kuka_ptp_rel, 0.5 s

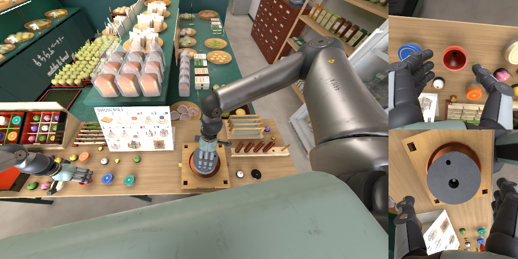R joints 96 30 -116 127 -69 -10 24, 373 -122 206, 1 -1 -100, -94 33 -1, 126, tips 0 -82 141, 23 81 143, 0 81 143, -23 81 143. L joints 85 76 -124 88 -51 0 3, 400 549 88, -1 -1 -100, 17 99 -1, 71, tips 0 45 145, 23 -43 146, 0 -43 146, -23 -43 146. Torso joints 928. Base. Camera 124 -11 802, 54 -11 -83, -19 -98 0

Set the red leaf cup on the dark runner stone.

R: PTP_REL {A1 0.00, A2 -0.02, A3 0.00, A4 -0.06, A5 0.01, A6 0.03, A7 -0.03}
L: PTP_REL {A1 -2.22, A2 -1.60, A3 -0.22, A4 -2.18, A5 2.33, A6 0.76, A7 -0.06}
L: GRIP(71.3)
